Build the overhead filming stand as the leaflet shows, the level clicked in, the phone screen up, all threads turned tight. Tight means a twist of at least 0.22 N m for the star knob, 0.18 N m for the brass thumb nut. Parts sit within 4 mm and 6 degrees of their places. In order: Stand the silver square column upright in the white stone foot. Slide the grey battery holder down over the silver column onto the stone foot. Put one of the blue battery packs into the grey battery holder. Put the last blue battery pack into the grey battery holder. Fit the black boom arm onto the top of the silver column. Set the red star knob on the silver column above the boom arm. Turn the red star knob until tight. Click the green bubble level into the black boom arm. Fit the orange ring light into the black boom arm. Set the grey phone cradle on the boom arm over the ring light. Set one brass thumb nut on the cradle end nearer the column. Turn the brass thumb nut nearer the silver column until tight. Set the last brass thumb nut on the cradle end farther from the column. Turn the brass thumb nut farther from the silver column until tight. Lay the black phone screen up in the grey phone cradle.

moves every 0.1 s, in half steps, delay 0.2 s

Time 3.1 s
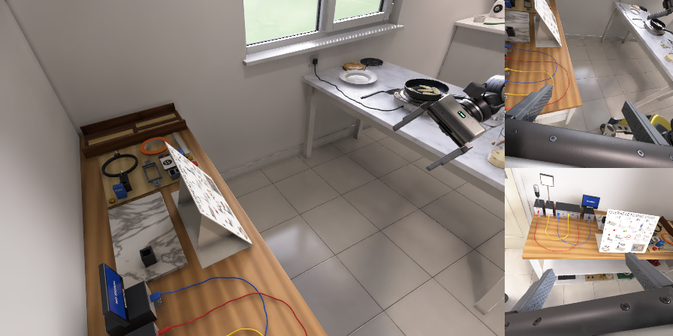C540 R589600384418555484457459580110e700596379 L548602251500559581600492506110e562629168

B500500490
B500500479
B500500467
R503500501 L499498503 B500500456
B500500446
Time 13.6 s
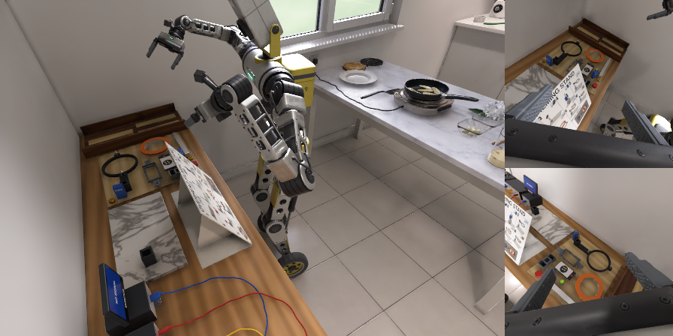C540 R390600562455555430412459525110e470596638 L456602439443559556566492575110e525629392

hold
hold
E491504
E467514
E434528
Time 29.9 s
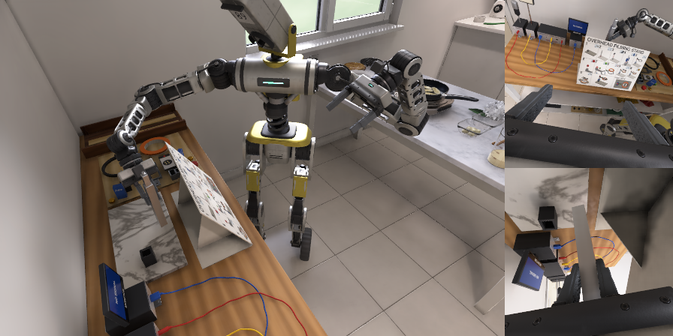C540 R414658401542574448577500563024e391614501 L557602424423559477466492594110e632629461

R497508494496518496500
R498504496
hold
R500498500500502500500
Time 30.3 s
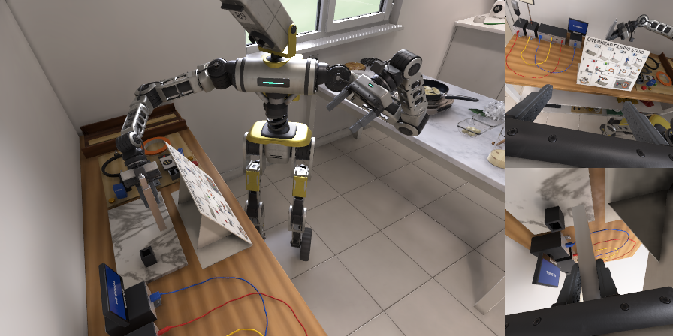C540 R412660400534571438588500548024e391614505 L557602424423559477466492594110e632629461

hold
hold
R493500485
R484502468
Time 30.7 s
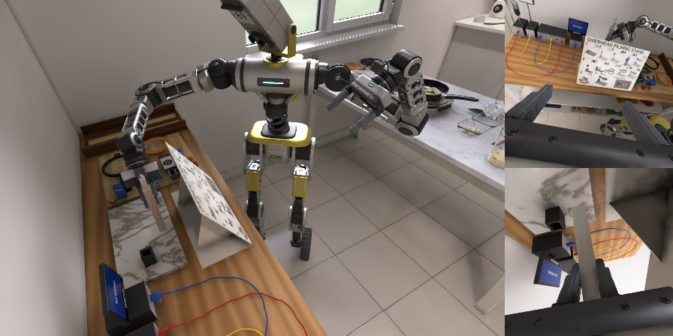C540 R412660400534571438588500547024e391614506 L557602424423559477466492594110e632629461

R476504450
R472504437
R472504434
R472504437
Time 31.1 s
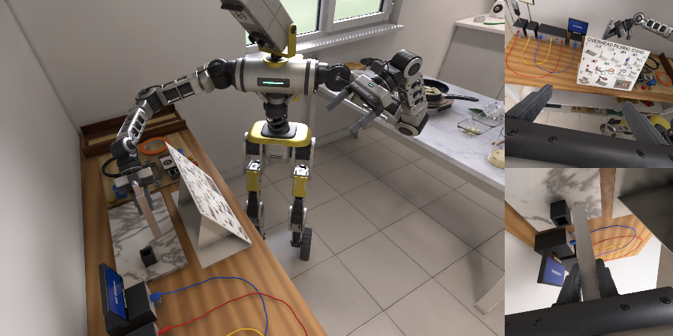C540 R408661392534571438588500548024e392616500 L557602424423559477466492594110e632629461

R476510452
R484516468
R493520485499502501500
R497518494
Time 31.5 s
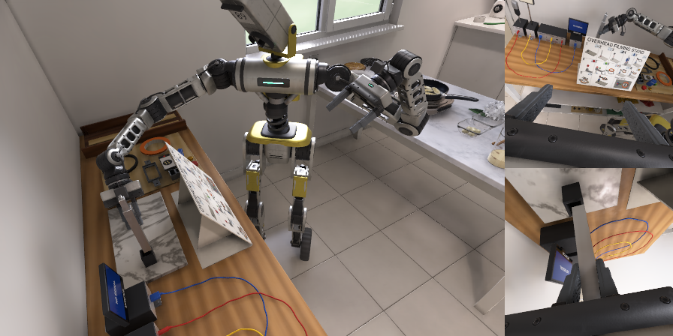C540 R403663380534571438588500548024e398619486 L557602424423559477466492594110e632629461

R500524500
R500534500
R501550499500500500500
R500554497
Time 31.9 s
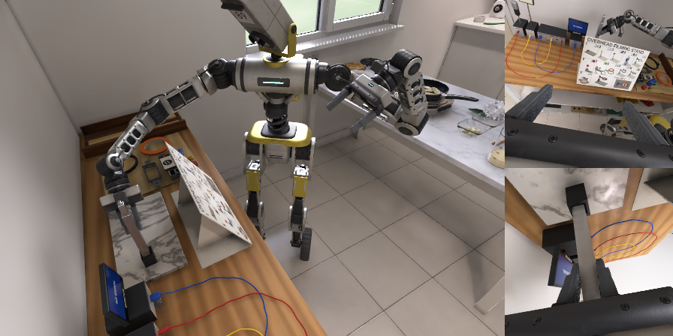C540 R402666379533571438588500547024e400621483 L557602424423559477466492594110e632629461

R500538500
R500536500
R501520499
hold
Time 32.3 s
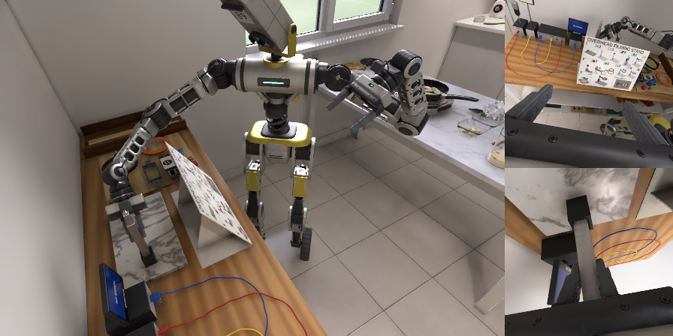C540 R402676379533570437588500547024e402625482 L557602424423559477466492594110e632629461

hold
R501504499501500501510
R500500500
R497490506
R490478516
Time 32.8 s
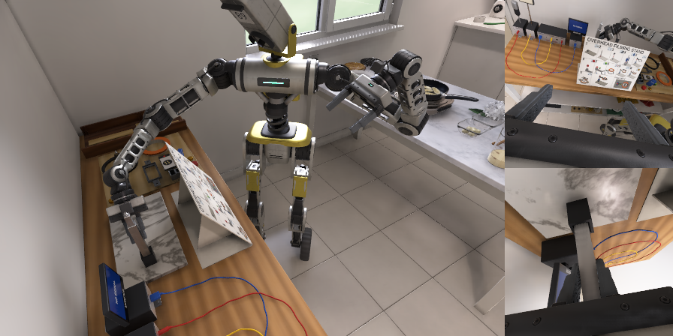C540 R402678379533570437588500547024e403626482 L557602424423559477466492594110e632629461

R482464530
R477454542
R480456539
R487468529
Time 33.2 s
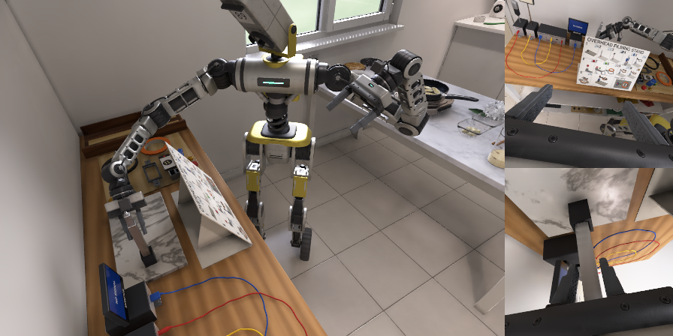C540 R401675381533571438588501547034e400624486 L557602424423559477466492594110e632629461

R492484514
hold
R500500500
hold
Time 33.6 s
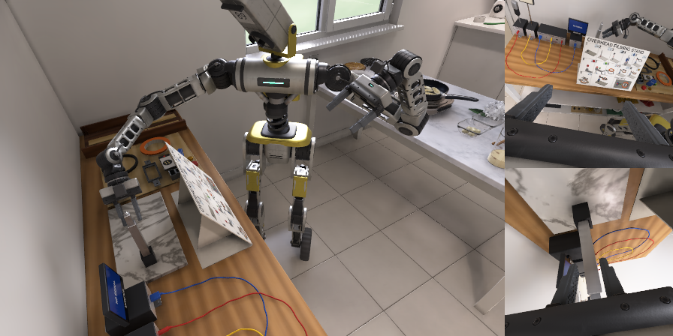C540 R397667388533571438588501547034e396620493 L557602424423559477466492594110e632629461

hold
hold
hold
hold
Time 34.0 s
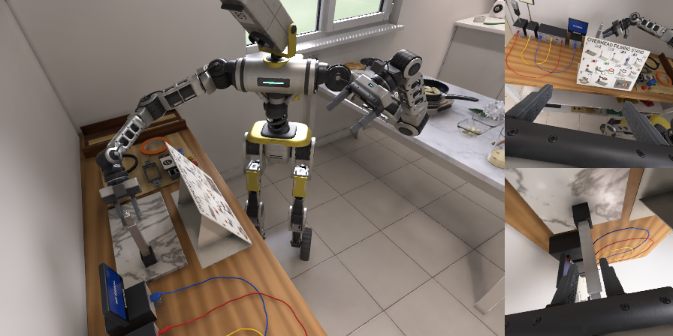C540 R397667388533571438588500547034e396620493 L557602424423559477466492594110e632629461

B500500495
B500500487
B500500477
R497500503 L497500500 B500500467
B500500458
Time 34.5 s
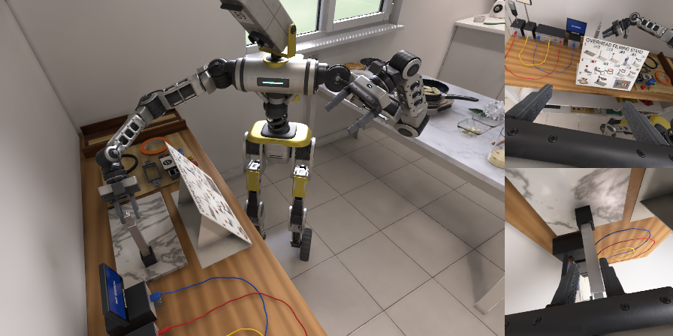C540 R394667391532571437589501545034e395620495 L555602423422559479468492594110e631629459

B500500450
R499500502 B500500443
B500500436
B500500430
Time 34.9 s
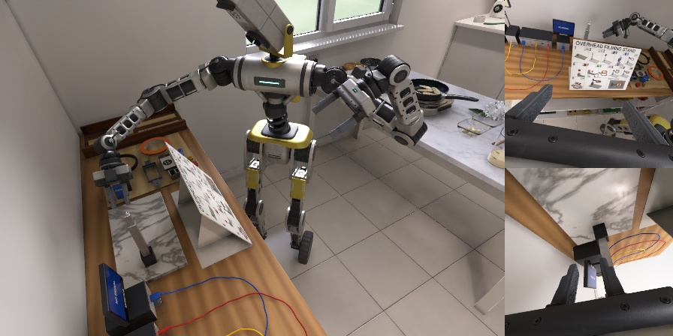C540 R379667409523571433594501533034e393620510 L542602419420559489481492598110e624629446

L498500499 B500500425
B500500422
B500500419
R499500502 B500500418
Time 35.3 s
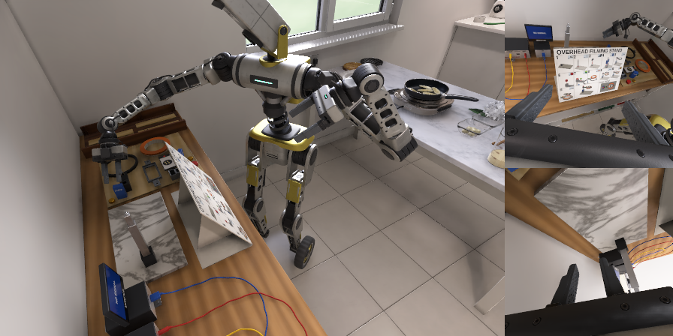C540 R359667442508571430599501512034e394620536 L520602417420559506502492600110e607629427

R499500502500502500500 B500500417
B500500418
B500500421
B500500424
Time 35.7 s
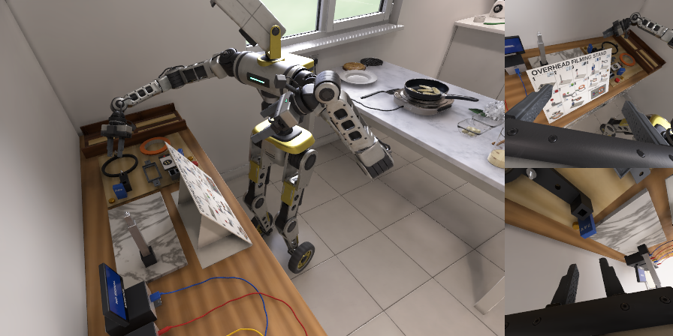C540 R345667483491571430599500487034e403620566 L496602419424559526526492596110e583628408

R500500498 B500500428
B500500433
B500500440
L502500500 B500500447
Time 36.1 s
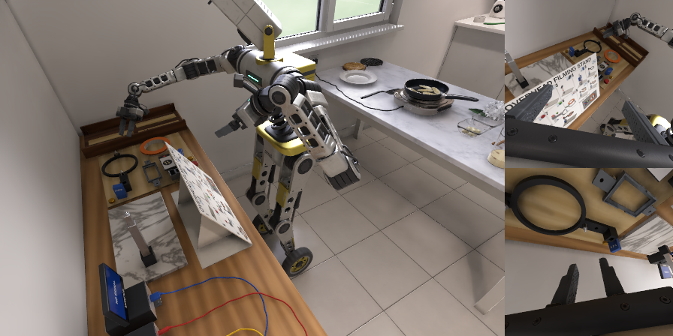C540 R342667522475571434594500465034e417620591 L475602427431559542547492588110e556628397

R500500498 B500500455
B500500463
R500500498 B500500473
R500500498 B500500482
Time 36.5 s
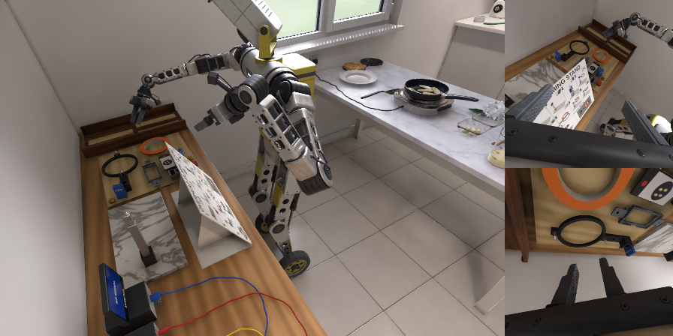C540 R345667549466571438588500452034e430620607 L462602435438559552559492580110e537629393

R499500496500498500500 L501500498 B500500492
R499500496
hold
hold
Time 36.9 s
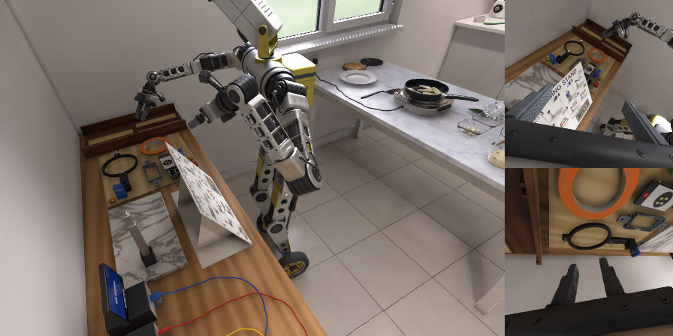C540 R347667556463571440586501449034e435620612 L459602438441559554563492577110e529629392

hold
R509506479500494500540
R521510455502486499540
R532518435502480499540
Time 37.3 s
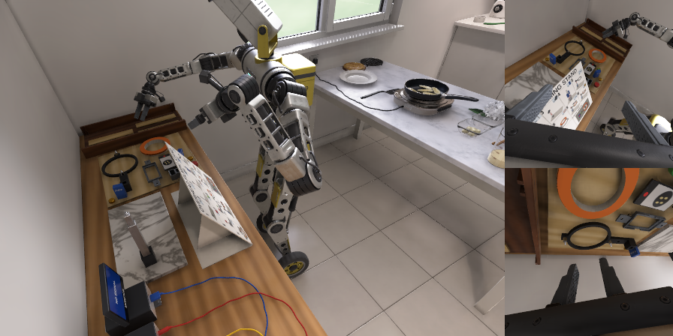C540 R347667556464571439586501449034e435620611 L459602437441559554563492577110e529629392

R539520425504476499537
R551524413503470497500
R557522407503464497500
R565526411506462498500
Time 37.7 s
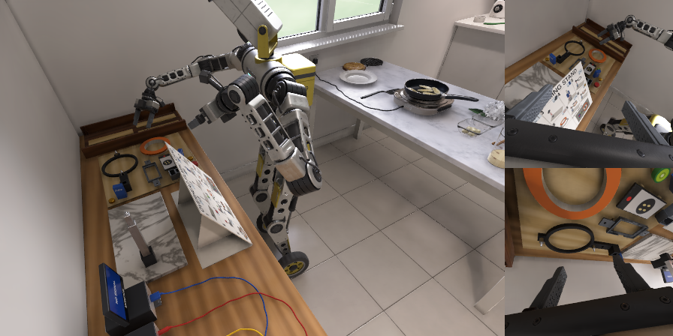C540 R354671541474572436593501463074e433622608 L459602437441559554563492577110e529629392

R569524419506462500500
R571524426506462498500
R573524432506462498500
R572522438506462500500
